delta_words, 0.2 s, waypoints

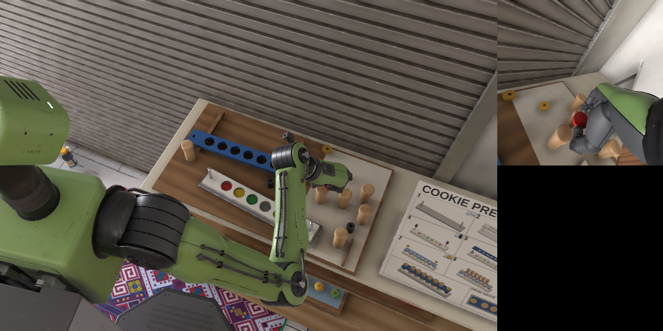R 172 1093 604, 5 100 5, 100 -6 4, 16, tips 17 25 107, 18 67 108, 6 44 66, -10 41 59. Base. Camera 1210, -4 85 52, 100 4 0

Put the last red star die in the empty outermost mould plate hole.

R left 46 up 10 near 25 ccw 1 tipleft 1 close 3t500501499i501496499m500500500r500500500 B500500500
